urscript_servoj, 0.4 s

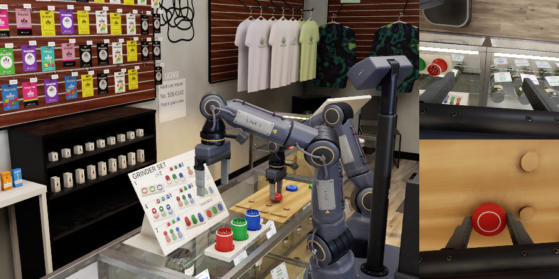R joints -27 28 -40 95 -3 59 -8, 469 -273 38, 0 0 -100, 0 100 0, 55. L joints -23 0 -46 59 -20 111 -32, 309 471 323, 0 0 -100, 0 100 0, 110. Torso joints 536. Base. Camera -368 1510 748, 54 -81 -23, -83 -55 0
servoj([-0.4703, 0.4902, -0.7006, 1.6630, -0.0449, 1.0337, -0.1422]) # right
rq_move(128) # right
servoj([-0.4040, -0.0009, -0.8068, 1.0377, -0.3471, 1.9412, -0.5559]) # left
rq_move(0) # left
set_torso([0.536])
set_base([0.000, 0.000, 0.0000])

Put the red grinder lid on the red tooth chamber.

servoj([-0.7945, 0.4525, -0.7077, 1.5948, -0.0635, 1.2427, 0.1484]) # right
rq_move(150) # right
servoj([-0.4029, 0.0015, -0.8078, 1.0340, -0.3451, 1.9430, -0.5577]) # left
